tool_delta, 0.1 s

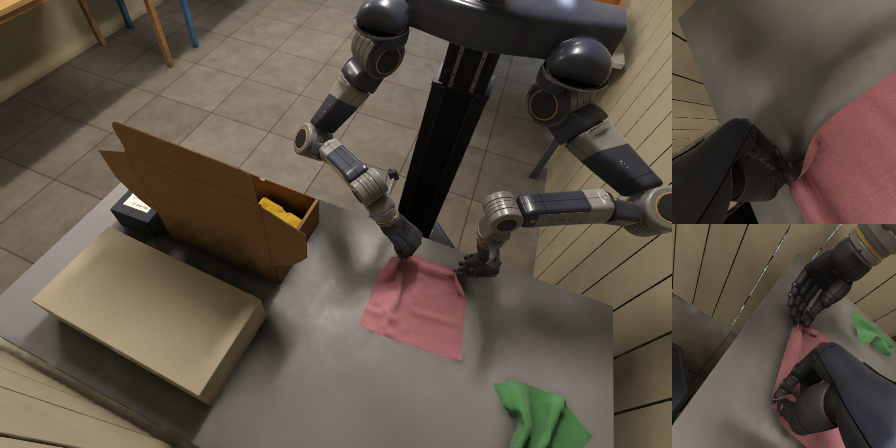R 205 838 524, 0 100 0, 89 0 -45, 0, tips 10 44 121, 17 52 124, 6 45 62, -10 43 56, -22 42 51. L 351 832 459, -50 85 15, -82 -52 26, 0, tips 12 -52 121, 21 -45 124, 3 -53 129, -13 -47 122, -28 -49 109. Base. Camera 1642, 3 81 59, 100 -4 0

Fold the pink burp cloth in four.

R500500503500500499500t510528485i506471482m500500500r500500500l500500500 L499497503514499502500t507474484i498516492m503516491r500500500l500499500 B500500500
